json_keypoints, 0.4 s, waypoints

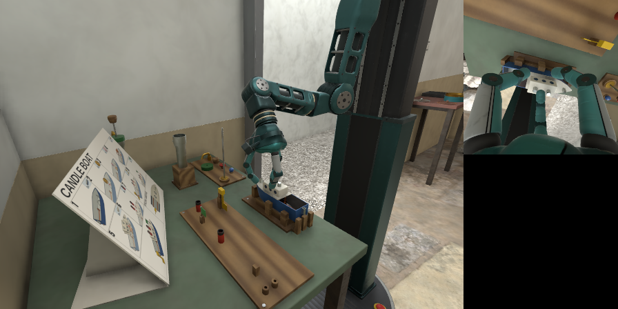R 394 -15 137, -1 0 -100, -26 -97 0, 44, tips 0 -30 152, 26 15 153, -28 16 153. Base. Camera 811 435 460, -52 -77 -38, -82 57 -3
{"arm": {"points": [394.7, -14.7, 256.9, 402.4, 16.6, 136.9, 385.8, -45.7, 136.9], "thumb": [0.0, -29.6, 152.4], "index": [25.7, 14.8, 152.9], "middle": [-28.0, 16.1, 152.8]}, "base": [0.0, 0.0, 0.000]}

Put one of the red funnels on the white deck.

{"arm": {"points": [459.6, -13.5, 257.5, 471.4, 5.6, 137.6, 447.2, -31.7, 137.5], "thumb": [0.0, -20.1, 151.4], "index": [15.2, 9.2, 150.9], "middle": [-17.5, 10.0, 150.7]}, "base": [-0.2, 0.0, 0.000]}
